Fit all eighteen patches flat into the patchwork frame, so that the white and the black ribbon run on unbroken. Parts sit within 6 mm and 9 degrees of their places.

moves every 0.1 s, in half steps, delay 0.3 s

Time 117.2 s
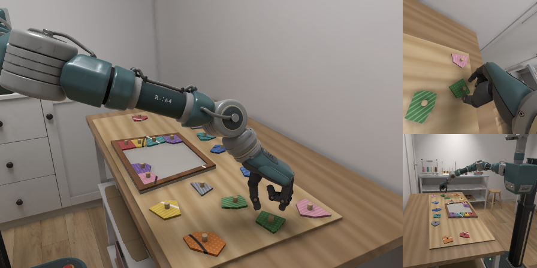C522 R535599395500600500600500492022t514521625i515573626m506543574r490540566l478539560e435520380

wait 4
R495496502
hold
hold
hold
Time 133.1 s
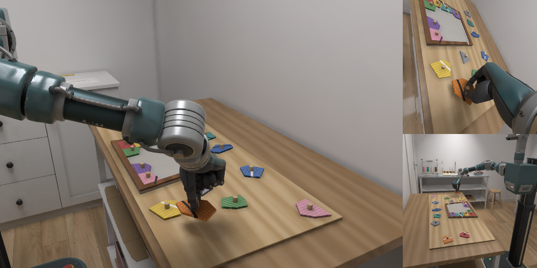C522 R493591397501600501535499594002t515534625i516557626m507544570r490541562l479540555e409520363

R452498621502522501500
R453498622500522500500
R454500615500520500500
R457504608502520501500
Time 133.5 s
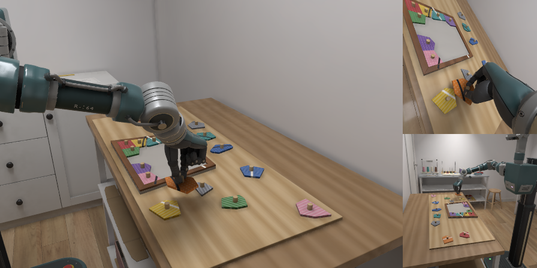C522 R486591418501600500547499588002t515534625i516557626m507544570r490541562l479540555e406519362

R463514591502518501500
R470522576502514501500
R477530555500510500500
R483534536500506500500
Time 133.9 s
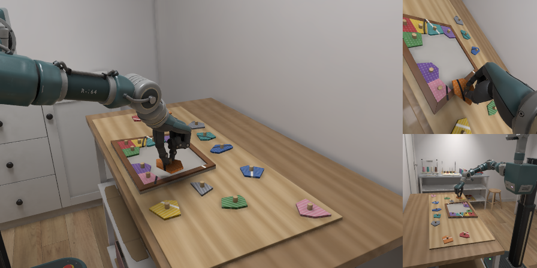C522 R476591443500600500560500580002t515534625i516557626m507544570r490541562l479540555e412520364

R492528518
R495520506
hold
hold
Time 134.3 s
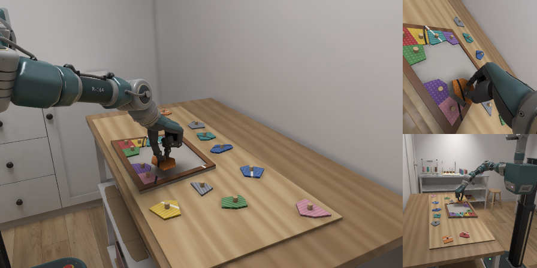C522 R473597453500600500564500577002t515534625i516557626m507544570r490541562l479540555e418522367

hold
hold
R497500501
hold
hold
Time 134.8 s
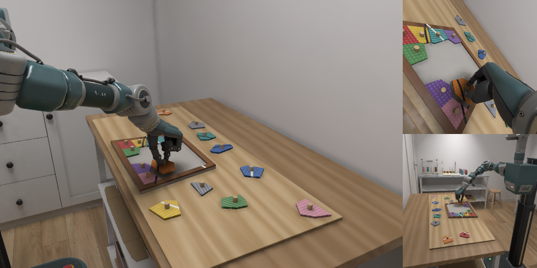C522 R473600453500600500564500576002t515534625i516557626m507544570r490541562l479540555e419523368

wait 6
R500498500
hold
hold
R497500501
hold
hold
R497500501500502500500
R497502501
R496504500499502497500
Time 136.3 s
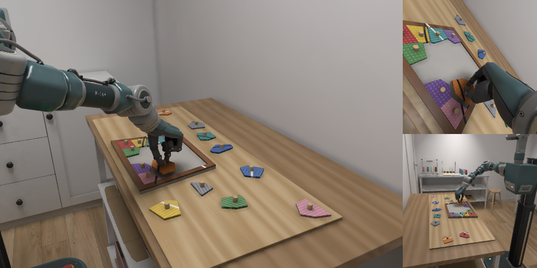C522 R473600453500600500564500576002t515534625i516557626m507544570r490541562l479540555e419523368

R496504500
R496504500
R497506501
R497508501
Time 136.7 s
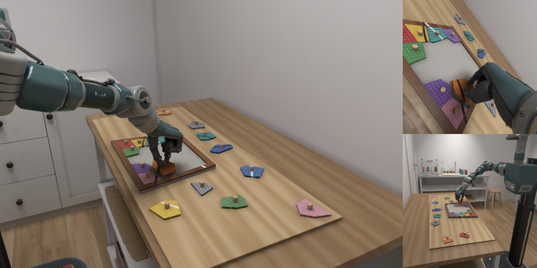C522 R473600453501600500565499576002t515534625i516557626m507544570r490541562l479540555e419523368

R496508500
R495506498
R492504494
R493502492
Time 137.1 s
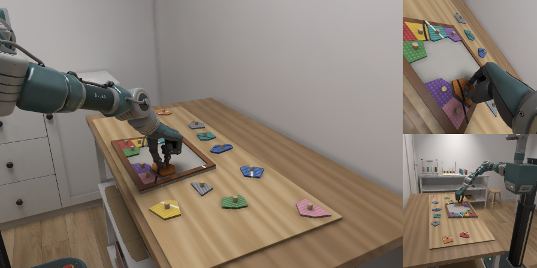C522 R473602453501600500565499576002t515534625i516557626m507544570r490541562l479540555e419523368

R494502495
R495502498
hold
hold
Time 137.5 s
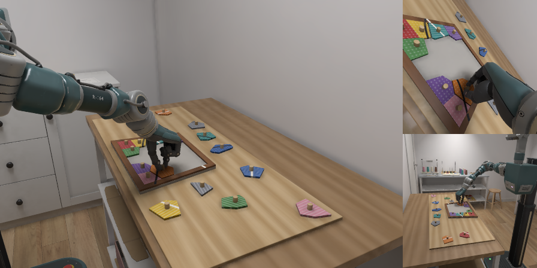C522 R472603451501600500565499576002t515534625i516557626m507544570r490541562l479540555e418523367

hold
R497500501t500503499i500497499
Rt500501500i500499500
Rt500499500i500501500
Rt500498500i500501500
R497498501t500498500i500502500
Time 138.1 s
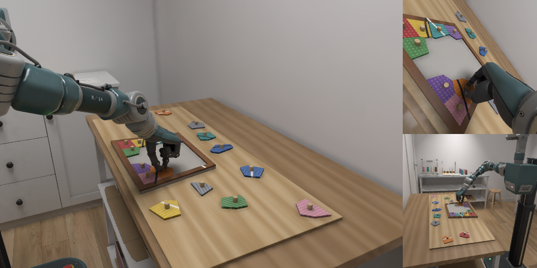C522 R472603451501600500565499576002t515534624i516557626m507544570r490541562l479540555e418523367

R497496501t500497500i499503500
R497490501t500493500i499508500m500500501r500500501l500500501
R497482501t500489500i499513500m500500502r500500502l500500502
R500470500500504500500t501492500r500499503
R505458498500510500500i500506499m499500502r500500502l500500502
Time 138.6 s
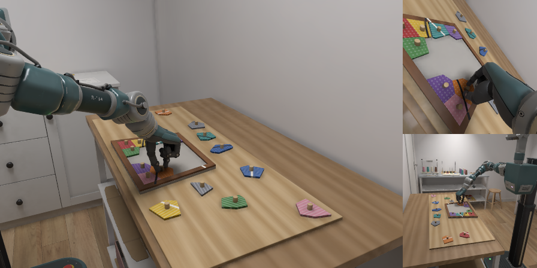C522 R472603451501600500565499576007t515530625i515560626m507544570r490541562l479540556e418523367

R518454490500524500500t500499500m499500502r500500502
R529460480498542499500m500500502
R541472473498558499500m500500502l500499501
R548480467500570500500
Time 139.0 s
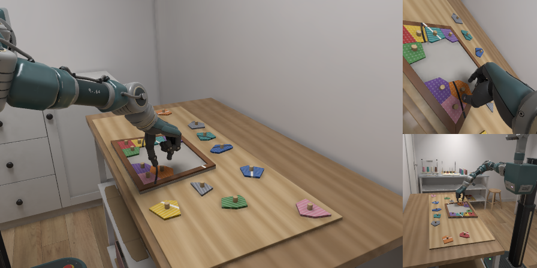C522 R473596451501600500569499573021t515521625i515572626m506544572r491541565l479540558e416522366

R555488466500576500500
R557494462500580500500
R557502462498580499500
R552506464498576499500
